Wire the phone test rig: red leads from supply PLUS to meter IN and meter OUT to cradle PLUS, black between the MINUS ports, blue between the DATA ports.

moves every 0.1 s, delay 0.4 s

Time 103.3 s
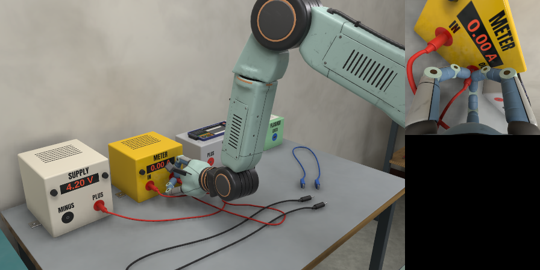C521 R484616478443534575561457566006t500487633i505503629m489508634e538511421

R501500500501500500500t500499500i501501500m499500500
R503501497501499500500t500497500i503502500m497502500
R506502494501497499500t500494500i505503501m495503500
R510503491503495499500t500493499i509505502m493502499
R512503489503494499500i508505503m496501499
R509503491502495499500i507504502m498500499
R506502495502497499500m500499500
R503501498i502501501
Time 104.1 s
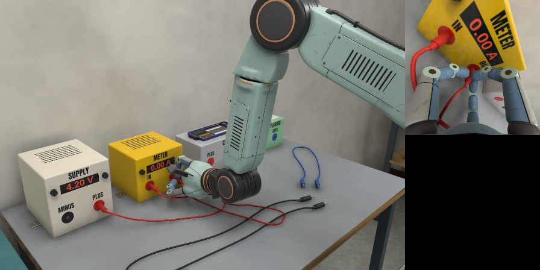C521 R485616476442533574560456567011t500484633i507504629m487510634e538511421

R501501499500499500500i501501501
Rt500501500
R501500500
Rt500502500
hold
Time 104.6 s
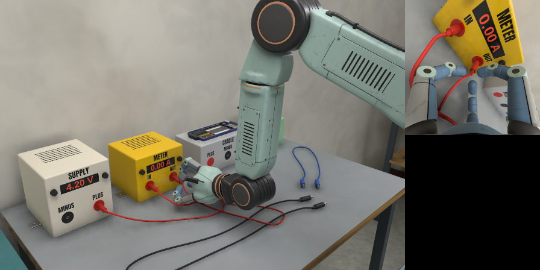C521 R489617473437531571554452569024t500479632i516509632m483510633e539512423

Rt500505500i496497500m505497499
hold
R500501500t500504501i496497500
Rt500504500i495498500m504498500
Rt500504500i495498500m504498500
